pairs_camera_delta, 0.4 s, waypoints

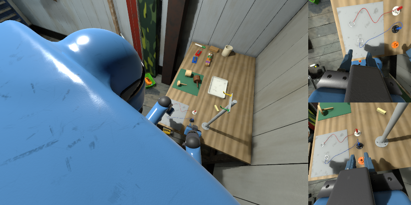R 275 171 838, 30 -22 93, 91 37 -21, 28. L 101 68 866, 19 30 93, 73 59 -34, 43. Base. Camera 919, 0 -50 -87

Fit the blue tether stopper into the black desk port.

R: position x=-3 y=+2 z=-9 | L: position x=+0 y=+0 z=+0 | base forward=+0 left=+0 turn_left=+0.0
